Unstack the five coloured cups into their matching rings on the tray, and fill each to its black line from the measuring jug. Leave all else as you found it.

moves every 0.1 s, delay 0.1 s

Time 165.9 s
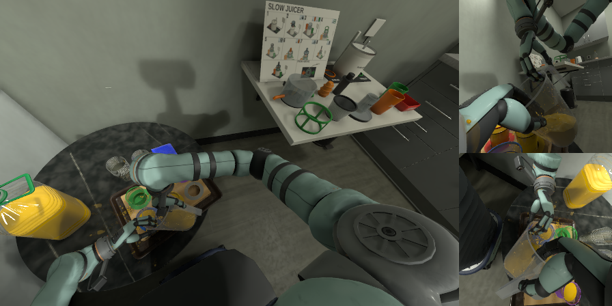C556 R479632279562578491422562496042t513515605i517569605m504569606e540594303 L461653265580558516481550416003t512467604i518451606m504450606e420614172 E471539

Lt501491496i499510497m500505498
Lt503481491i499517494m500508497
Lt504474485i498521490m500510495
hold
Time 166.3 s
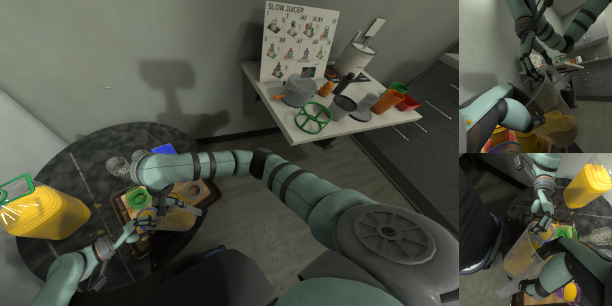C556 R479632279562578491422562496042t513515605i517569605m504569606e540594303 L461653265580558516481550416000t513463603i518453605m504452605e420614172 E471539

Lt503475486
hold
hold
hold
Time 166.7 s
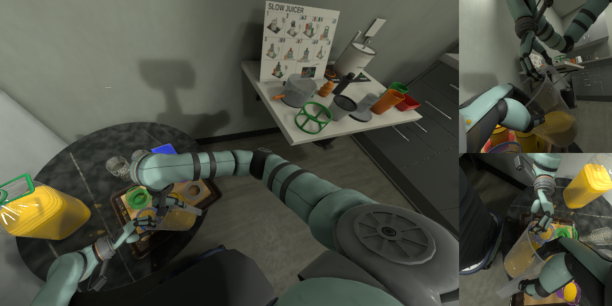C556 R479632279562578491422562496042t513515605i517570605m504569606e541594303 L461653265580558516481550416000t513463603i518453605m503453605e420614172 E471539

hold
hold
hold
hold
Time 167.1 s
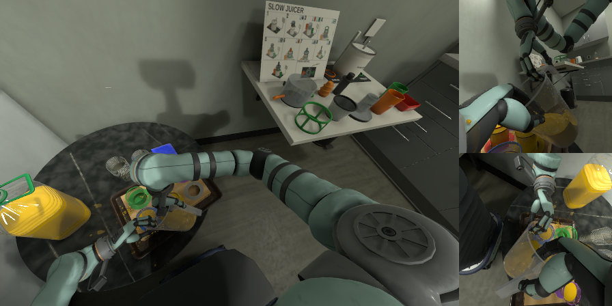C556 R479632279562578491422562496042t513515605i517569605m504569606e541594303 L461653265580558516481550416000t513463603i518453605m503453605e420614172 E471539

hold
hold
hold
hold
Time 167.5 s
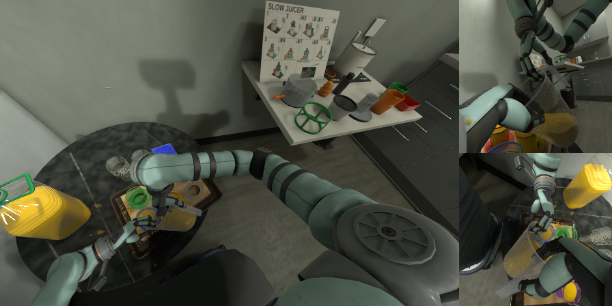C556 R479632279562578491422562496042t513515605i517569605m504569606e541594303 L461653265580558516481550416000t513463603i518453605m503453605e420614172 E471539

hold
hold
hold
Rm499482495
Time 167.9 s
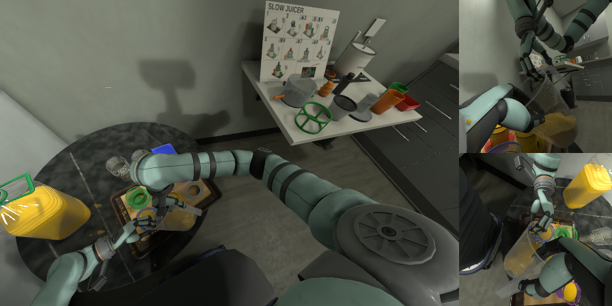C556 R479632279562578491422562496042t513515605i517569605m504569606e541594303 L461653265580558516481550416000t513463603i518453605m503453605e420614172 E471539

hold
hold
hold
hold
